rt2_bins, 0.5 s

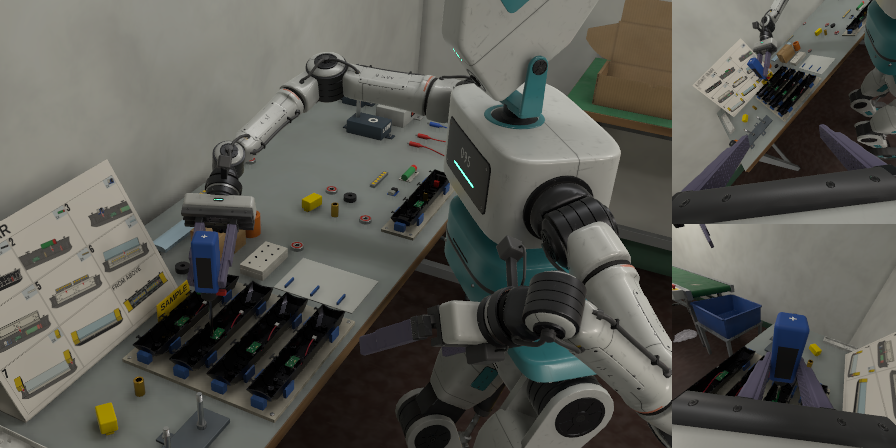R 599 -9 158, 24 86 -44, 96 -27 -1, 42. L 349 381 288, 41 -62 -67, -91 -24 -34, 128. Base. Camera 641 1219 1009, -18 -84 -52, -98 20 3

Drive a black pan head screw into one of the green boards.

0 128 128 126 127 128 128 192 128 128 128 128 128 128 0 128 128 128
